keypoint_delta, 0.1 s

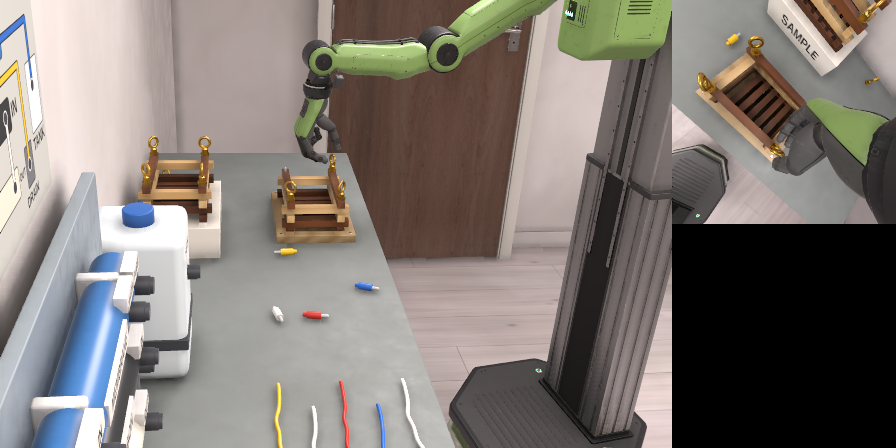R 13 649 1731, 55 81 19, -78 58 -25, 24, tips 15 27 125, 23 66 126, 6 66 125, -10 40 66. Base. Camera 784, 2 43 90, 100 -5 0

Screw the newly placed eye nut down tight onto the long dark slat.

R522500468456497574470502538t500500500i499500500m500500500r500500500 B500500500
